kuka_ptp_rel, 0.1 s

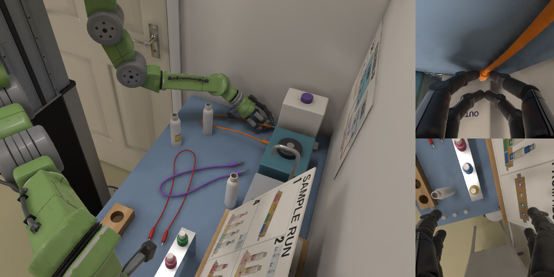R joints 27 14 61 43 117 156 100, 539 -417 276, 5 3 -100, 97 -22 4, 126, tips 18 -74 147, 18 74 147, -18 74 147, -18 -74 147. L joints 32 -2 8 76 33 -37 -110, 563 437 27, 76 23 -60, -30 96 0, 13, tips 18 14 147, 18 -15 147, -18 -7 147, -18 7 147. Torso joints 806. Base. Camera 710 -512 867, -27 65 -71, 91 41 3

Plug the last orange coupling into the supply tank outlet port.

L: GRIP(0.0)
L: SET_thumb({thumb_x -0.1, thumb_y -11.3, thumb_z -8.2})
L: SET_index({index_x 0.0, index_y 15.5, index_z -12.3})
L: SET_middle({middle_x 0.0, middle_y 14.6, middle_z -14.1})
L: SET_ring({ring_x 0.0, ring_y -14.6, ring_z -13.1})
